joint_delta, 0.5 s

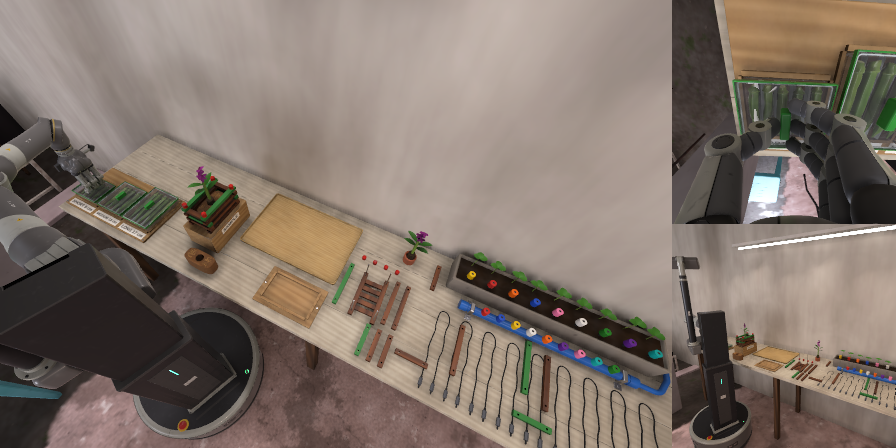R joints -18 85 -69 57 -76 -94 -29, 765 -90 74, -3 5 -100, -93 -37 1, 10, tips 0 -16 176, 30 14 178, 0 17 178, -30 14 177. Torso joints 837. Base. Camera -623 -224 1139, 40 -43 -81, -67 -74 6

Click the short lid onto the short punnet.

R509515505483501509504490t500505499i500498500m500493498r500500500 B500500500
